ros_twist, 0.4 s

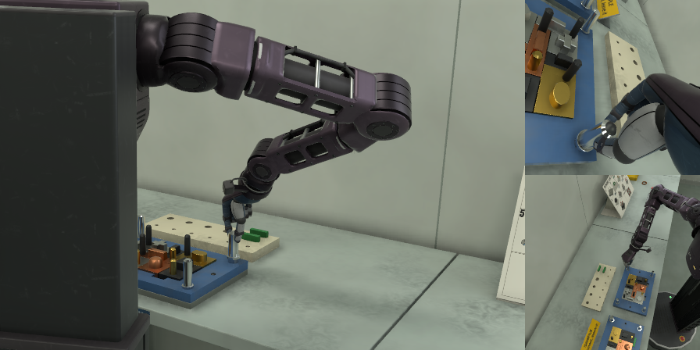R 365 -184 908, 2 2 -100, 80 61 2, 8, tips 13 24 104, 13 52 105, 6 38 53, -9 36 47, -18 35 43. Base. Camera -949 -392 1371, 96 11 -25, 13 -99 3

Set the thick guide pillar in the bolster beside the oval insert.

twist: {linear: {x: -0.001, y: 0.002, z: -0.020}, angular: {x: 0.00, y: 0.00, z: 0.00}}
gripper: {position: 0.000}
thumb: {thumb_x: 0.000, thumb_y: 0.000, thumb_z: 0.000}
index: {index_x: 0.000, index_y: 0.000, index_z: 0.000}
middle: {middle_x: 0.000, middle_y: 0.000, middle_z: 0.000}
ring: {ring_x: 0.000, ring_y: 0.000, ring_z: 0.000}
little: {little_x: 0.000, little_y: 0.000, little_z: 0.000}
cmd_vel: {linear: {x: 0.000, y: 0.000}, angular: {z: 0.000}}
